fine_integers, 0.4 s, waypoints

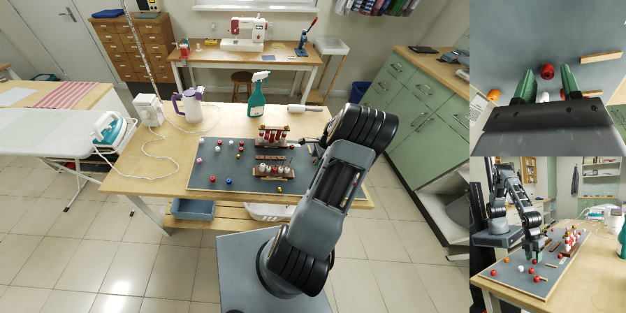R 446 -314 44, 0 0 -100, 97 -23 0, 44. Base. Camera 15 154 672, 63 -10 -77, -16 -99 0
44560,-31385,4419,24598,19538,-7,4383,0,0,0

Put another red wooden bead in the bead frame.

44621,-31330,2893,24594,19530,7,4383,9,0,-2
